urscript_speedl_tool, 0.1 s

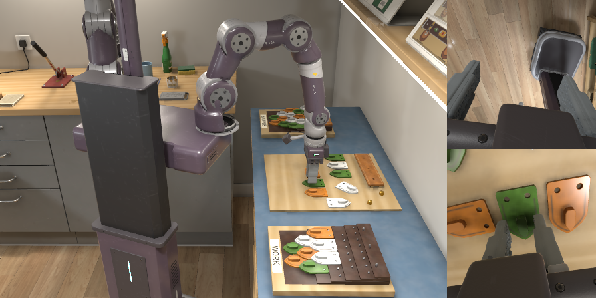R 269 813 1305, -1 100 0, -2 0 -100, 30. L -439 586 1735, 0 100 0, 92 0 -39, 94. Base. Camera 849, -1 47 88, 100 3 0

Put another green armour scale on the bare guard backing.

speedl(in_tool([0.004, -0.002, 0.031, 0.00, 0.00, 0.00]), a=5) # right
rq_move(174) # right
speedl(in_tool([0.000, 0.000, 0.000, 0.00, 0.00, 0.00]), a=5) # left
rq_move(0) # left
set_base([0.000, 0.000, 0.00])
